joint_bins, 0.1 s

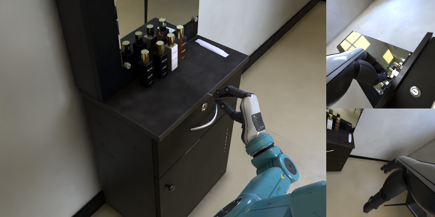R joints 126 33 -79 119 68 -97 83, 583 -93 829, 0 0 -100, 100 0 0, 96, tips 15 -12 123, 21 106 124, 4 106 125. L joints 51 15 -57 60 -92 -79 102, 711 244 573, 77 61 -18, -34 16 -92, 0, tips 15 -40 124, 21 -52 125, 4 -52 125. Torso joints 25. Camera 47 436 1186, 72 -6 -69, -9 -100 -2

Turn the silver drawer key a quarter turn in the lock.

128 128 128 128 128 128 128 255 128 128 128 128 128 128 128 128 128 127 130 126 131 128 133 115 1 128 128 128 128 128 128 128 128 128 128
